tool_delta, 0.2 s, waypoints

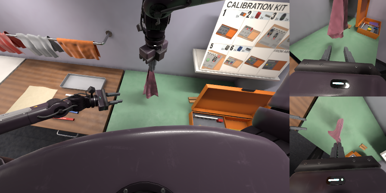R 35 345 338, 0 100 0, 75 0 66, 2. L -153 516 266, 84 41 36, 39 0 -92, 40. Base. Head -6 62. Camera 712, 0 88 47, 100 0 0

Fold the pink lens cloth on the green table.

R500500500500500500498 L499501499500500500500 B500500501
